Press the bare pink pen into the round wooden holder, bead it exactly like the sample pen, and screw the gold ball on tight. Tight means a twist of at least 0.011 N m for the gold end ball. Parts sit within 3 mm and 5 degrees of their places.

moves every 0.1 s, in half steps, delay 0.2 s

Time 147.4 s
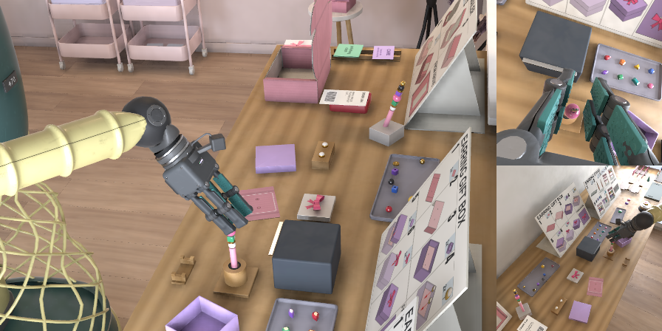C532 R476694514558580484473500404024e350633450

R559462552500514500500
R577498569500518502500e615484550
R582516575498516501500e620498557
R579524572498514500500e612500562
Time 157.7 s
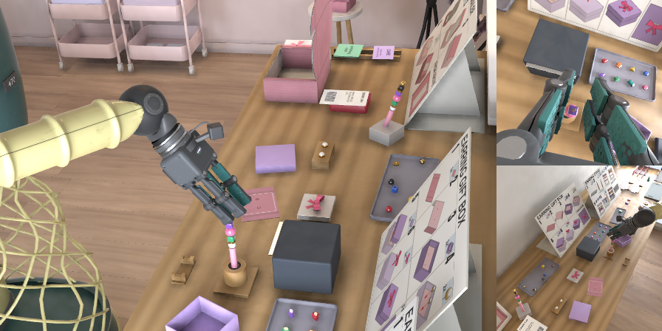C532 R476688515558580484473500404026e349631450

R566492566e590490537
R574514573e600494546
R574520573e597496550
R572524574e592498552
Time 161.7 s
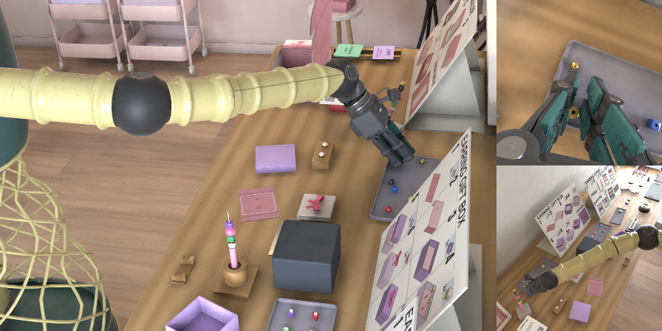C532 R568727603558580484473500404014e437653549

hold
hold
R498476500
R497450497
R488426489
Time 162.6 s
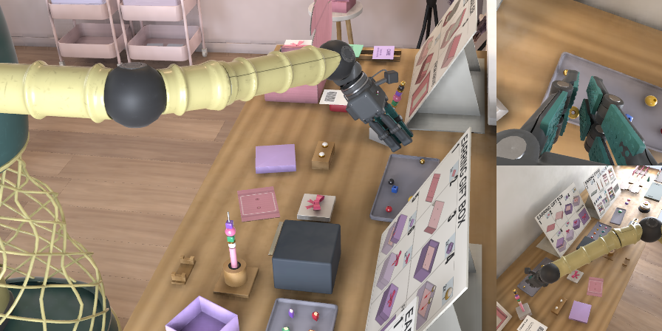C532 R565713601558580484473500404014e436644542

R426472425
R426474425
R425474423
R425476423
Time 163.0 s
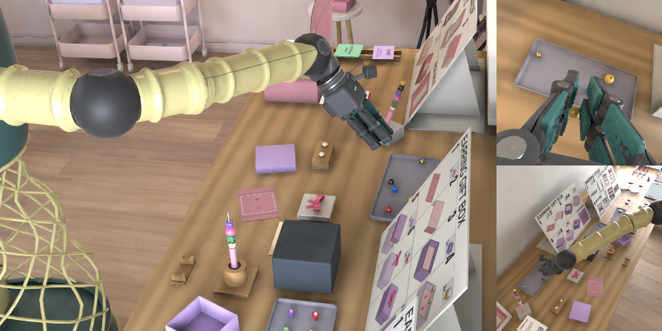C532 R550703586559579484473500404014e428637518

R425474423
R425474423e437486416
R425474423
R424476425
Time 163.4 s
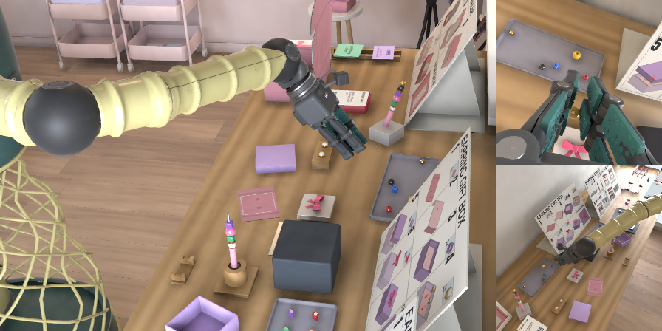C532 R534697569559579484473500404014e415631497

R426476425
R426474425
R425474423e416492431
R425474423e414498435
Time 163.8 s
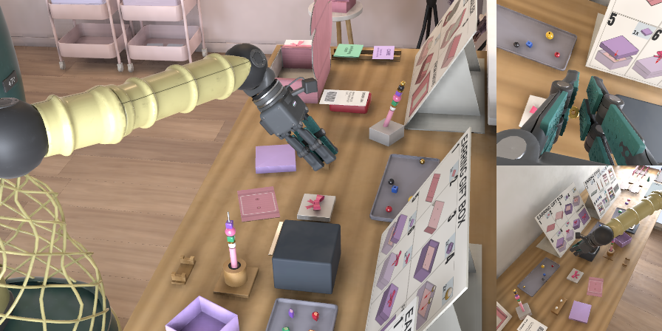C532 R517692552559579484473500404014e399627480

R425476423
R425482423
R424486425
R426492425
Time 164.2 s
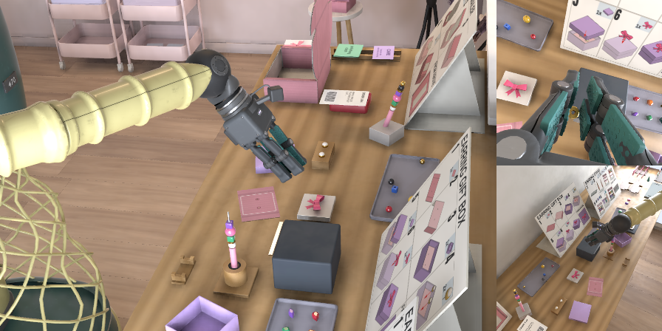C532 R500686535558580484473500404014e379626465

R431500429
R446504445
R463504466
R484502483
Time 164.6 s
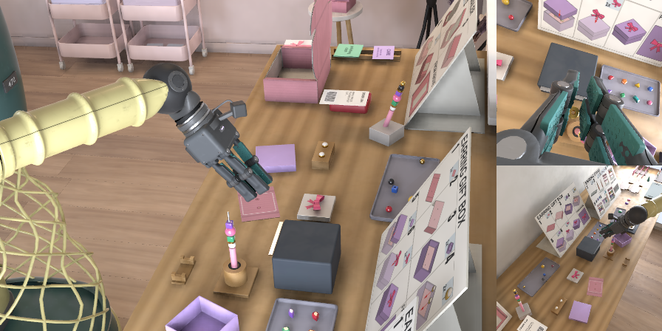C532 R483684518558580484473500404014e355628453

R495502497
Re499510498
hold
hold
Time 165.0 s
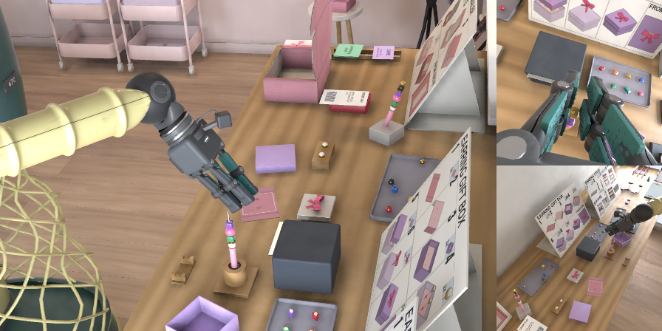C532 R479685514558580484473500404014e352628451

hold
R496498501
R491500502
R489502501
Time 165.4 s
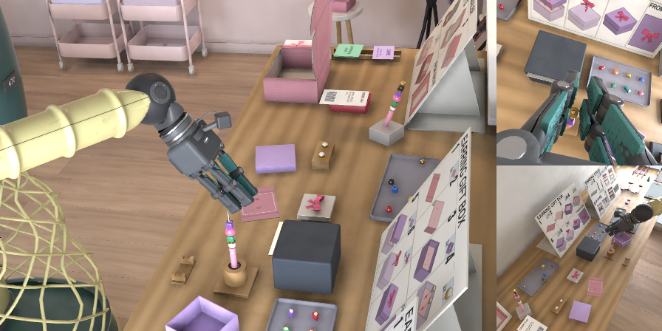C532 R479685514558580484473500404014e351629451

R489504501
R489504501
R493506502
R498508501
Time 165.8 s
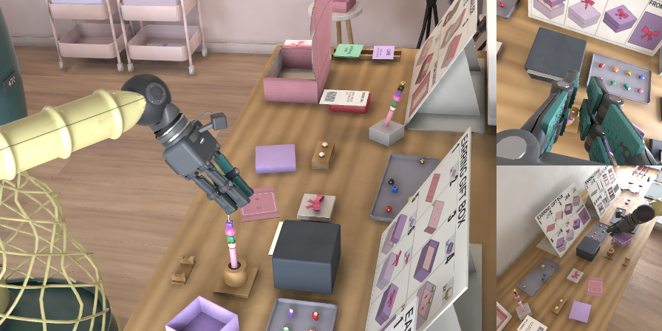C532 R477685514558580484473500404014e349630450

R500510502
R500510502
R500506502
hold
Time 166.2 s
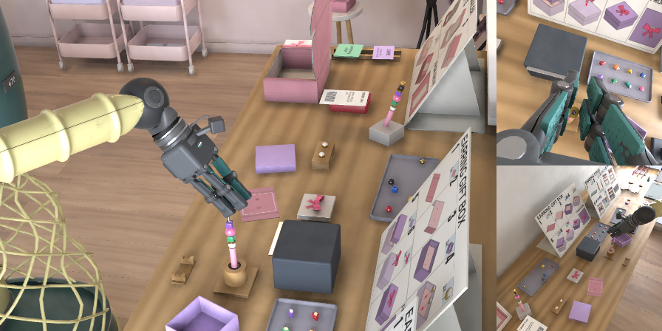C532 R476687514558580484473500404014e349630450

hold
R500510502
R500518502
R500518500
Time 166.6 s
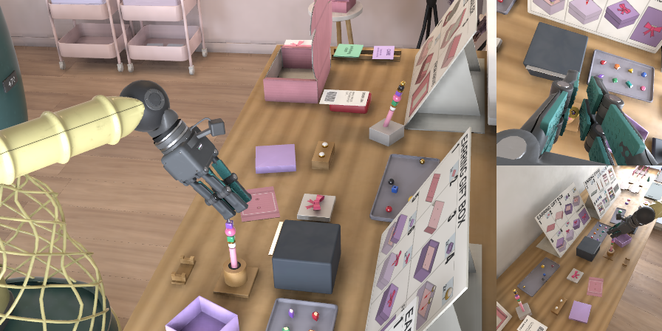C532 R476688514558580484473500404014e350631450

R500512500
hold
R500500502
hold
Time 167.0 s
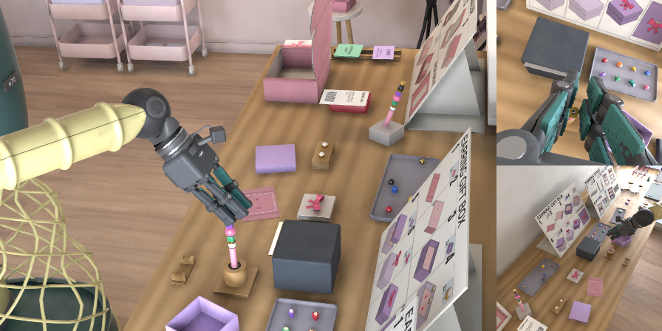C532 R476692514558580484473500404014e350632450

hold
R500500502500500500514
R500500502500500500509
hold
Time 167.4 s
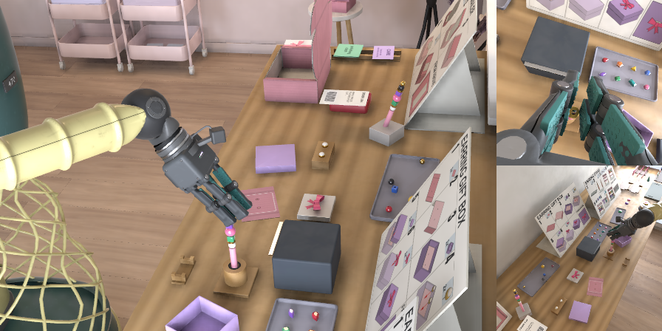C532 R476692514558580484473500404014e350632450

hold
R500486500
R502466500
R514452512500502500500
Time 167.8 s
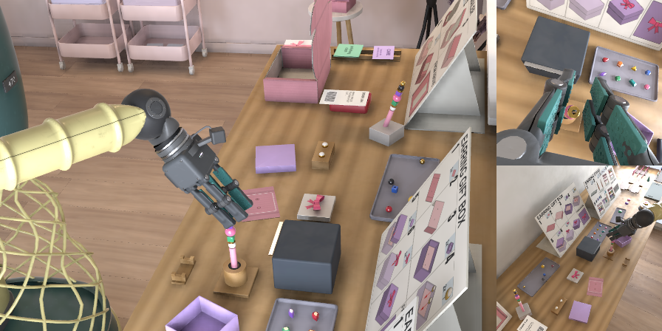C532 R476692514558580484473500404023e350632450

R535448532500508500505
R557464550498516500500
R573494560498520501500
R578518565500520500500e617498559
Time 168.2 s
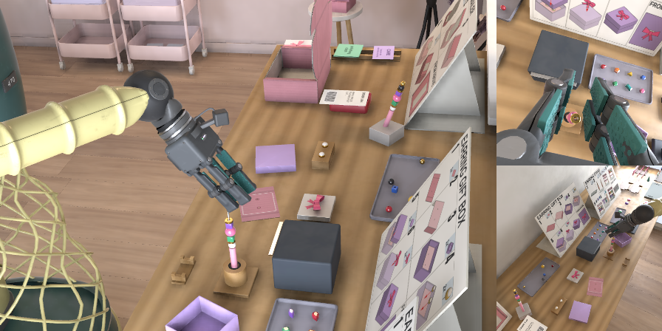C532 R480683517558580483470501404023e354627452

R578528565500518500500
R576530565498516500500
R578532567499516498500
R578534567500518498503
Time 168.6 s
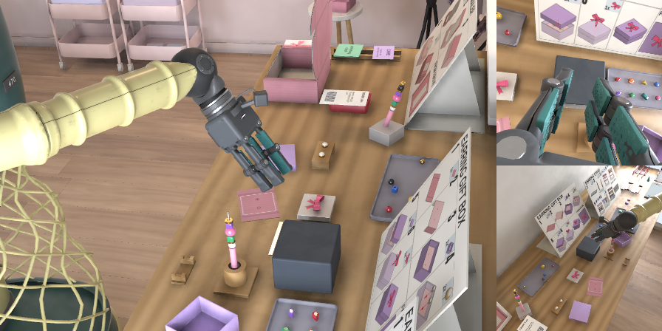C532 R497685531554580474457500410028e379625465

R576534565500518498503
R577534563499518498496
R577534563498518500500e584524590
R576536565500518500500e580532593
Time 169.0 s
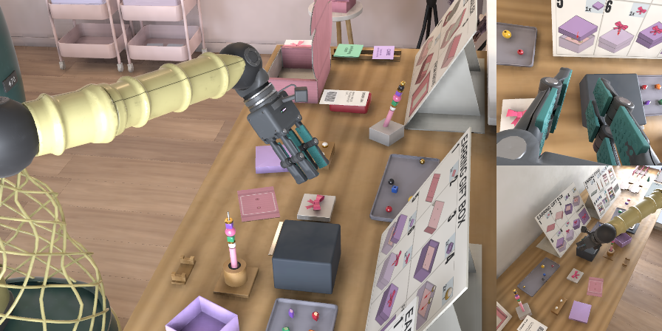C532 R514692545550580467445500417031e401627482

R576536565500518498500
R576536565499518498500
R575536562499516498500
R575538562499516498500
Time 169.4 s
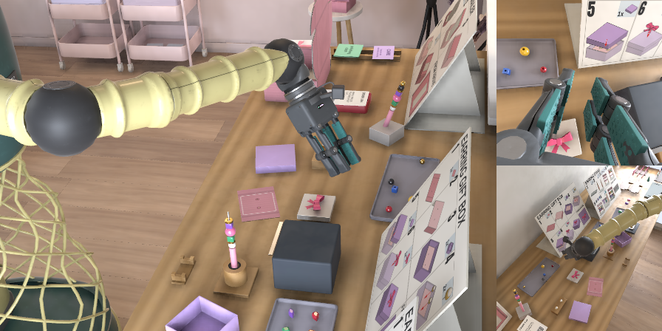C532 R531700559544580460434500425025e419632503

R575542562500518498500
R570548559500516498500
R565552554499514498500
R551550542499512498500
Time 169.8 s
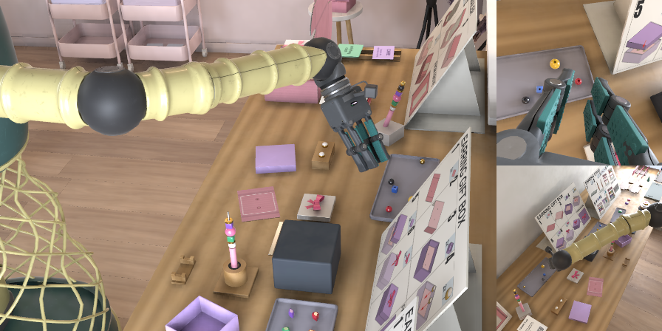C532 R550710574537581454423499436025e434642536

R536540530499508496500
R521524516499504496500
R507510504500502498500
hold
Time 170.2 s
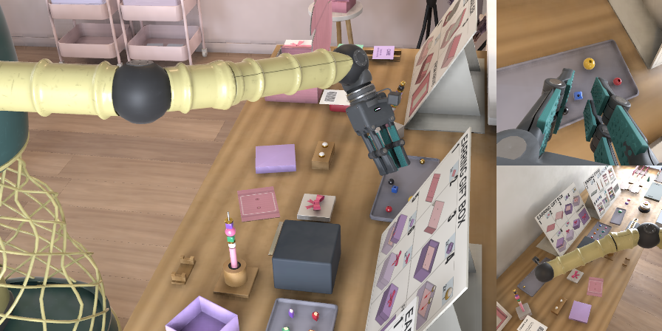C532 R560719582534580451418499443025e438649552

hold
hold
hold
R500514502500500500496
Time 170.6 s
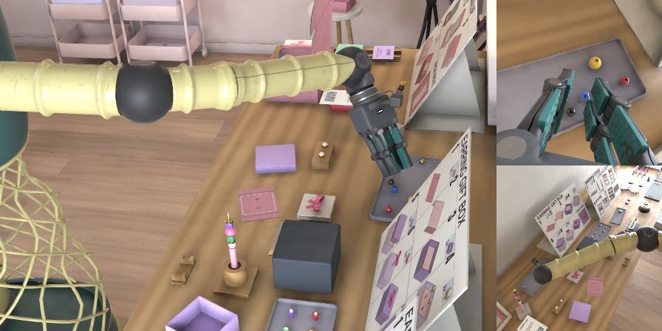C532 R561720583534580450417500444025e438650555

R500526502
R500530502
R500524500500500500507
R498514500
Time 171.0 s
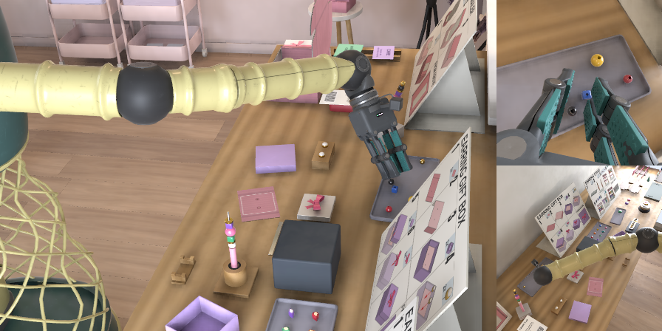C532 R561723583534580450417500444025e439652555

R498506500
hold
R500500500500500500488
hold
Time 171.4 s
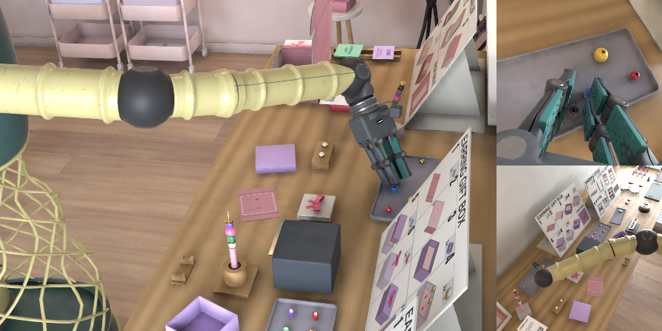C532 R560727583534580450417500444022e438654556

hold
hold
R500500500500500500496
R500500500500500500496
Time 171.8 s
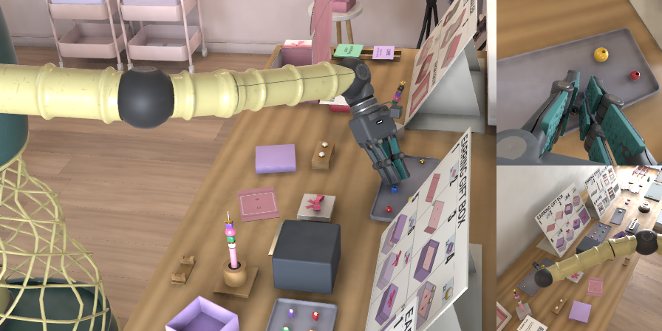C532 R561727583534580450417500444013e438654556

R500500500500500500504
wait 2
R500478502
R498454500
R488428491
R476418481500496500500
R458424462500488500500
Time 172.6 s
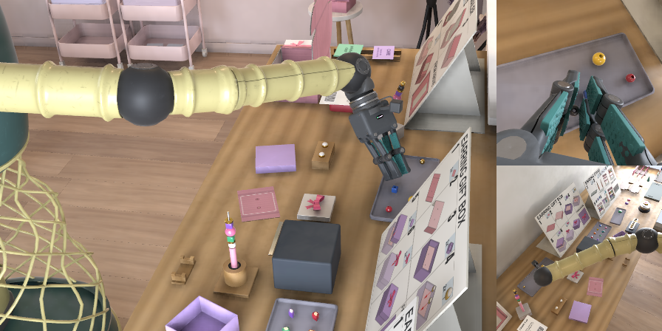C532 R561722583534580450417500444013e438651555

R439442447500482502500e466456374
R430458437500478502500
R426466434501478502500
R424470435501480502500
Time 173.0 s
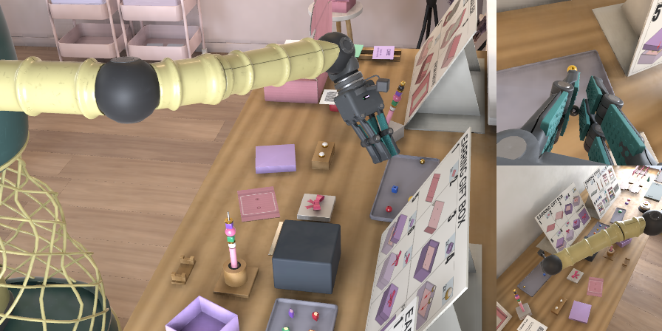C532 R549705574540579454424500435013e431637526

R424470435501480502500
R424472433500478502500
R424470433500478502500
R424470435500480502500
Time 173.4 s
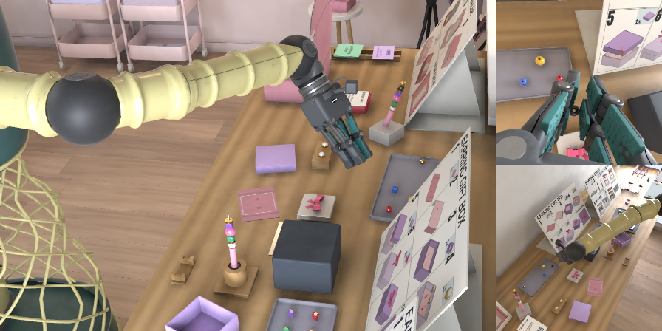C532 R535699562546579460434500425013e421632506

R423470437501480502500e415488406
R424470435501478502500e408492408
R424470433500478502500e402488413
R422470435500480502500e402492421
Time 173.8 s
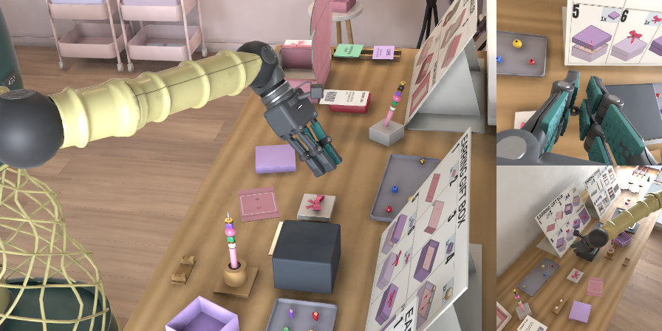C532 R518692547552579468447500415013e403628484

R421472437500480502500
R422478435501480502500
R422484433502482500500
R424492433500486500500
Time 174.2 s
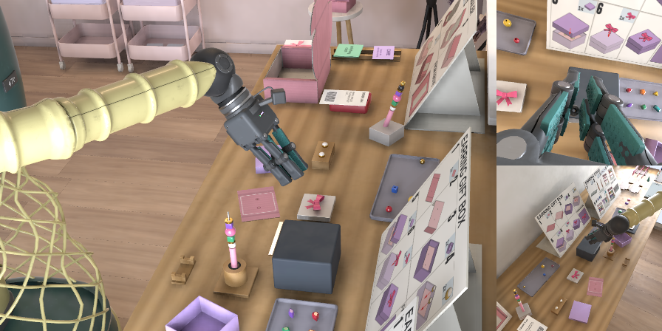C532 R501686533556579476462500408013e381626466

R429500440500490502500
R445502455
R464502470500498502500
R483502485
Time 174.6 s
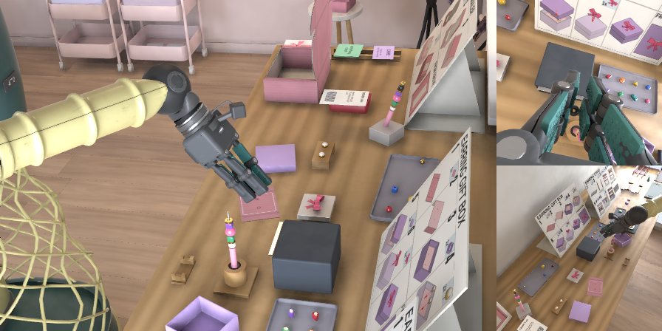C532 R484684519558580483472500404013e358627454

R497502497500500500500
hold
hold
hold
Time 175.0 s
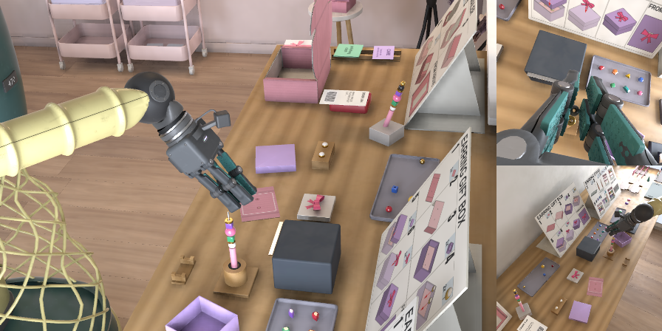C532 R479684514558580484473500404013e351628451

R494500500
R489500501e491512496
R489500501e491510496
R489504501
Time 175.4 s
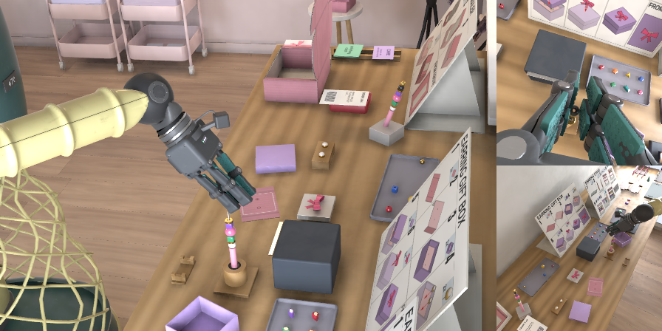C532 R478684514558580484473500404013e350629451

R491504502
R493506502
R497508503
R500510502
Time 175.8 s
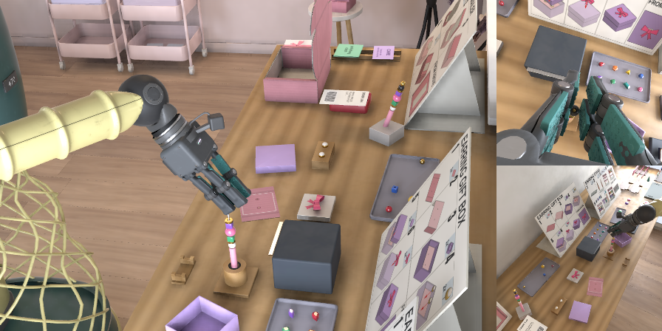C532 R476686514558580484473500404013e349630450

R500510502
R500506502
hold
hold
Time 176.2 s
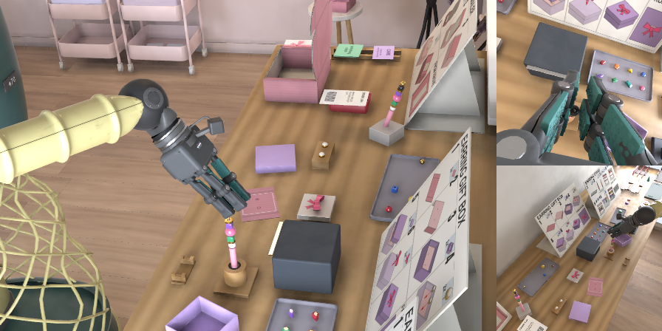C532 R476688514558580484473500404013e349630450

R500506500
R500512500
R500514500
R500510502
hold
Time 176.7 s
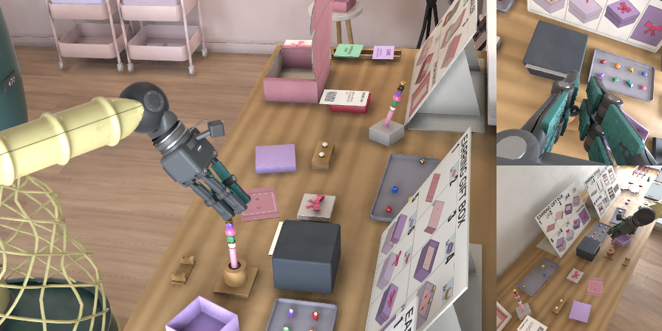C532 R476689514558580484473500404013e349631450

hold
hold
R500500500500500500514
R500500500500500500509
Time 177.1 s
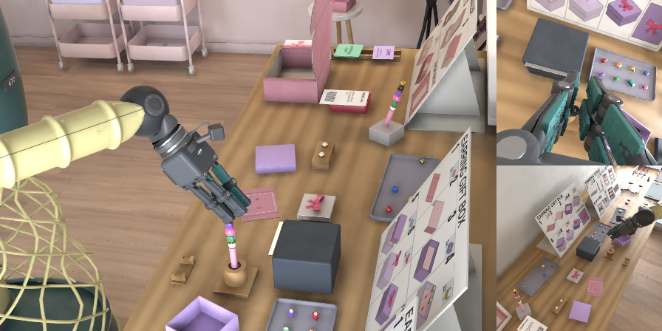C532 R476690514558580484473500404013e349631450

hold
hold
R501486502
R501464502
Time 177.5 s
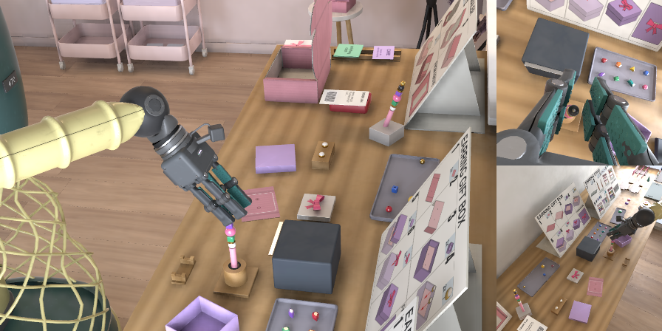C532 R476691514558580484473500404022e349631450

R514454516500494500500
R540458539500486500504
R564474556500480500500
R578498565500476500500e576494532
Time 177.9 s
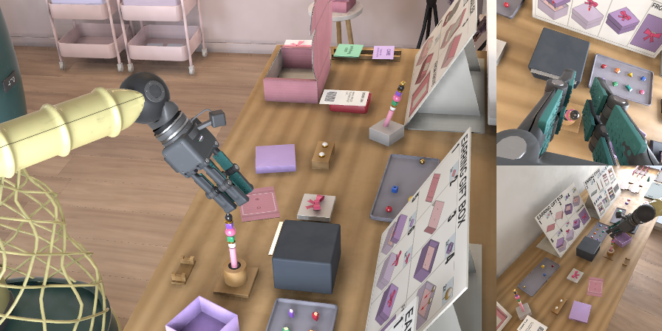C532 R480682518559580487478500402022e353627452

R581514570500476500500e582504535
R581522570500480500497
R579524572500480500500
R579526572500478498500
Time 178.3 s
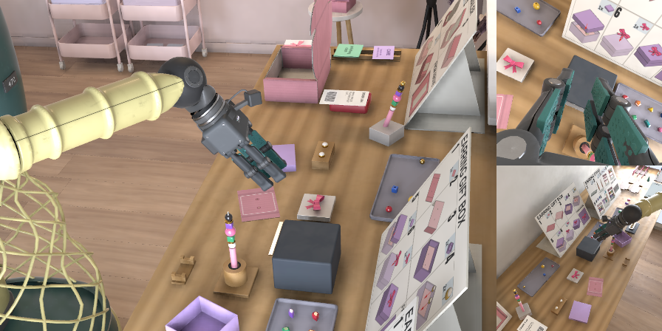C532 R496683531560580496493500400026e366627458

R579524570500478498500
R579526570500478498500
R579528572500476498500e575524554
R579526570500476498500
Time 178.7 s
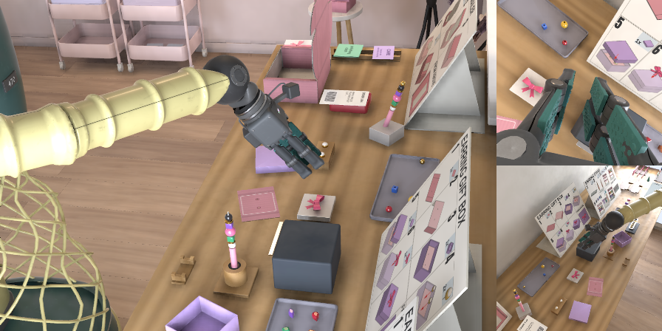C532 R513689546559580505509500400023e384627468

R579528570500476498500
R579526570500476498500
R579528570500478498500
R579526570500478498500
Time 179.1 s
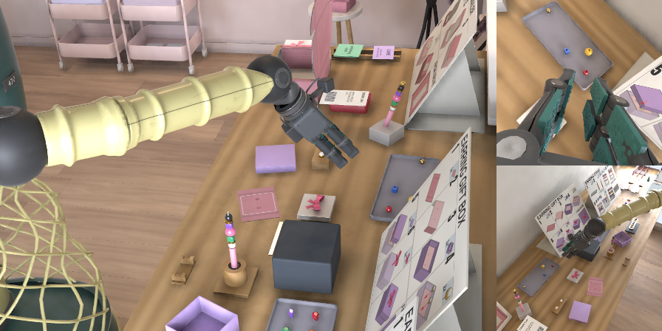C532 R531695562557580516527500404023e401631481

R579526570500476498500
R580526568499478498500e560546581
R578530567499478498500e562548590
R579530570500478498500e557546599
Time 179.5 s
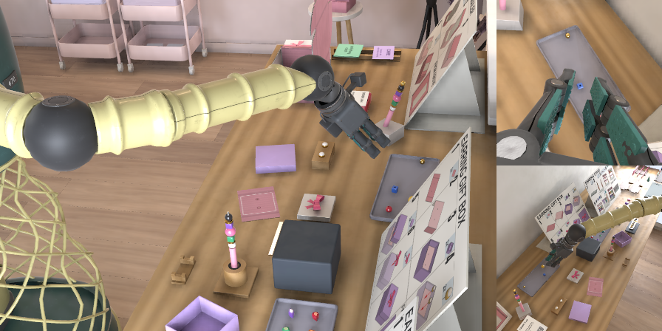C532 R549701577554580526544500410023e416637498

R579530570500480498500e555550609
R578536567500480498500
R571542561499480498500
R559542550499484498500
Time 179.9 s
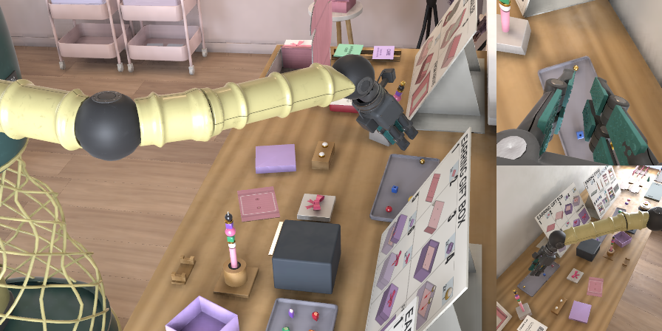C532 R569709594547580537560501420023e431651528

R549544543499488498500
R537540532499490498500
R528534521498492500500
R514520510
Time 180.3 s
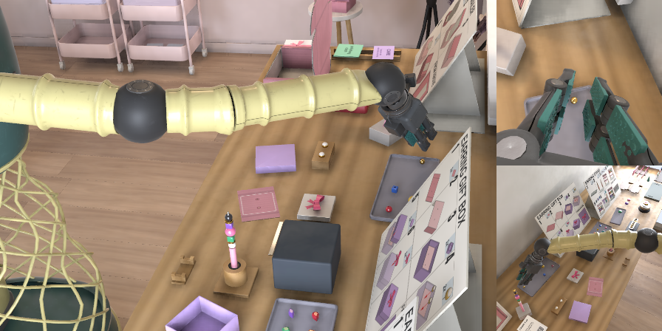C532 R580717604543580542569500428023e438659556

hold
R501500496500502498500
R500500498
hold
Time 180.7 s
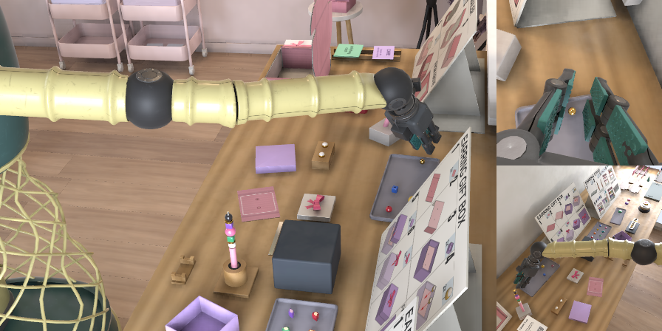C532 R582720605543580542570500429023e439660566

R500502500498500500496
R500512498
R500526498
R500530502
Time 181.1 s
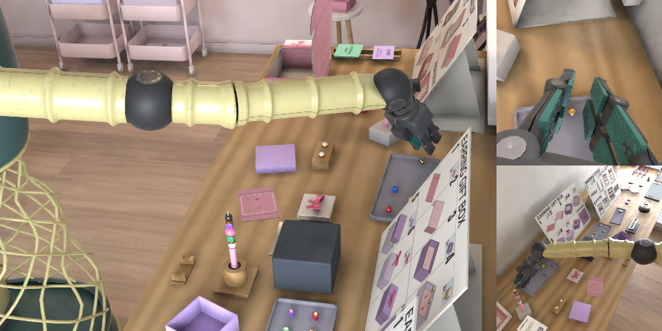C532 R582721605543580542570499429020e439660565

R500524502
R500514500
hold
R500502502500500500500
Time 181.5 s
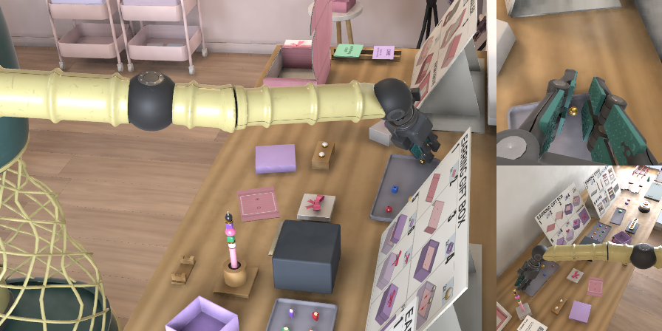C532 R582726605543580542570500429019e439663569

R500500500500500500490
hold
hold
R500500500500500500496
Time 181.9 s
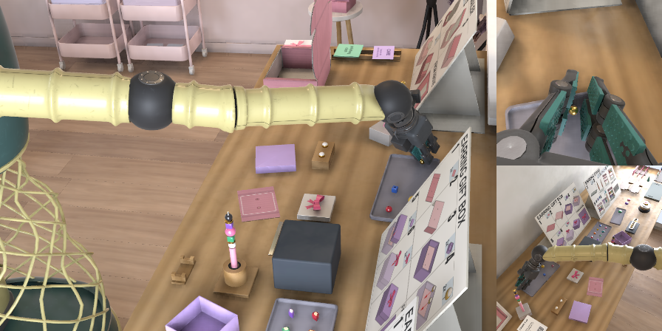C532 R582727605543580542570500429012e439663571

hold
hold
hold
R500476500
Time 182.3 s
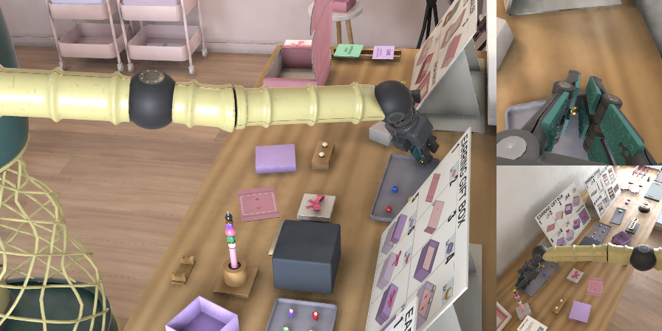C532 R582727605543580542570500429011e439663572

R498452500
R488434489500502500500
R480428482
R468434471502506500500
